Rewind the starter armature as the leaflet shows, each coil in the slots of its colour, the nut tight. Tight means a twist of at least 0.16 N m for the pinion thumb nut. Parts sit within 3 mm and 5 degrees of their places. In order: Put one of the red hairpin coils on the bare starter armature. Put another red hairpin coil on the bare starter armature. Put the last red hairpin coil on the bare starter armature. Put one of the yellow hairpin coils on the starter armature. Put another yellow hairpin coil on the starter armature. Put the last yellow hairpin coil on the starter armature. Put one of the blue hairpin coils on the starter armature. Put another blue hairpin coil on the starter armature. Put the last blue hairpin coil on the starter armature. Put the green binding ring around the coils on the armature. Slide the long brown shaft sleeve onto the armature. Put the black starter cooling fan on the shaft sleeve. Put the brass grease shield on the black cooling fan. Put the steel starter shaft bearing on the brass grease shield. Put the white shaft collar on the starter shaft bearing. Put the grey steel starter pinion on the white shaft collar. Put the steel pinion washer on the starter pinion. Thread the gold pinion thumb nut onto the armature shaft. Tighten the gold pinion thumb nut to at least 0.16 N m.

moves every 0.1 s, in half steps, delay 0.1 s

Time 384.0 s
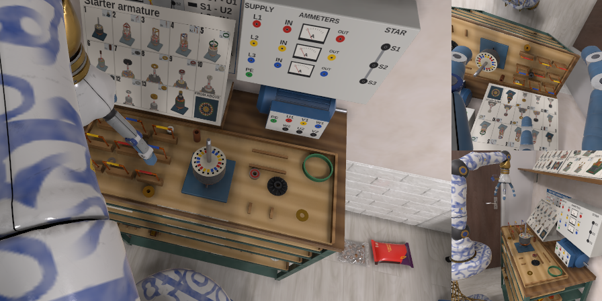C561 R456602311500600500410500543142t500418647i571541647m429541647e481562236

hold
B501504504
B503514515
B504526530
B506536542
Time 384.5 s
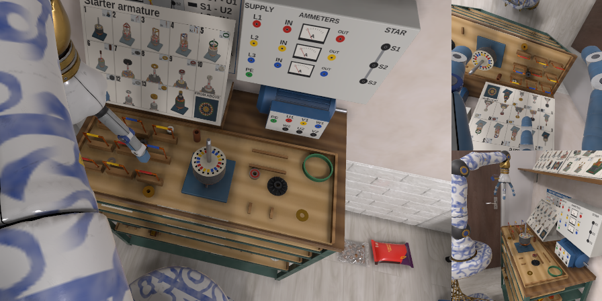C561 R447602313500600501408499540142t500418647i571541647m429541647e475562239

B507542548
B507544549
B506540545
B505531535
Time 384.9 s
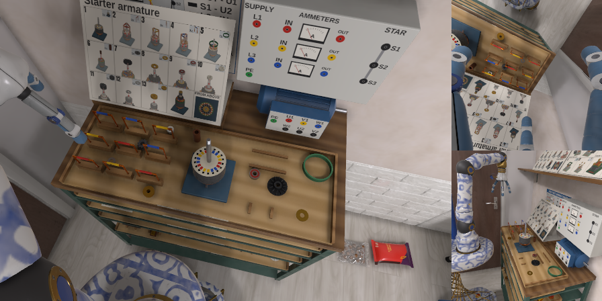C561 R418603317500600500404500527142t500418647i571541647m429541647e457562249

B503519522
hold
hold
hold
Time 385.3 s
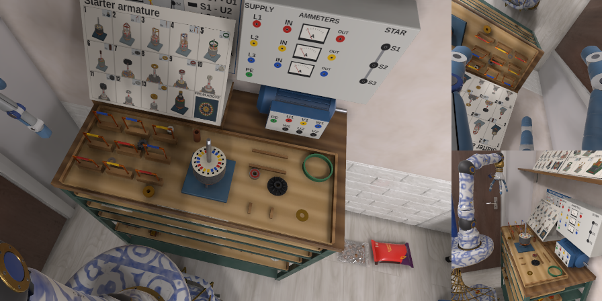C561 R411602318500600500403500523142t500418647i571541647m429541647e452562250

hold
hold
hold
R500492506500504500500t500502500i498499500m502499500
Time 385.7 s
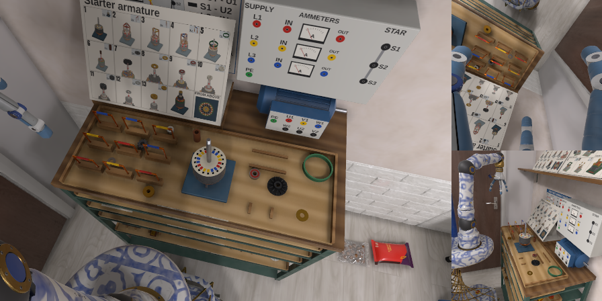C561 R411602318500600500403500523142t500418647i571541647m429541647e452562250

R500486515500508500500t500508500i493496500m507496500
R499492529500514500500t500512500i490494500m510494500
R499506544500522500500t500511500i491495500m509495500
R500526554500532500500t500508500i491495500m509495500
